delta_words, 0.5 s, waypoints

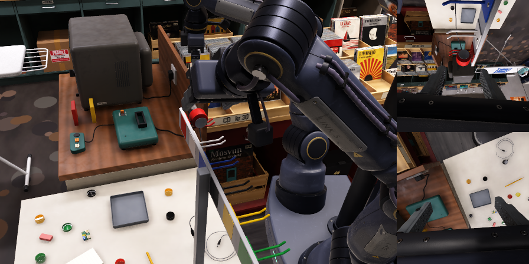R 4 510 1020, 0 100 0, 4 0 -100, 110. L 24 310 493, -28 74 61, -95 -12 -29, 60. Base. Camera 1052, 2 60 80, 100 -3 0

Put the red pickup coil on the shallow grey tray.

R right 1 L left 7 down 5 away 9 tipaway 1 tipright 2 close 20 B500500500
